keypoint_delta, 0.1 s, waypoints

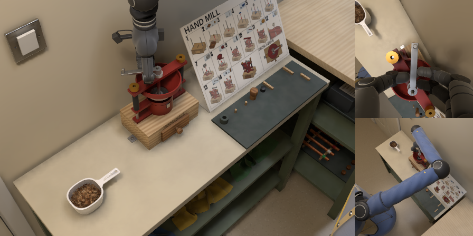R -85 873 876, -2 100 1, -13 -1 99, 14, tips 0 -20 158, 15 16 160, -15 17 159. Base. Camera 1095, 0 78 63, 100 0 0

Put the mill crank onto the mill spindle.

R500493499501501487498501515t500493500i500508500m500507500
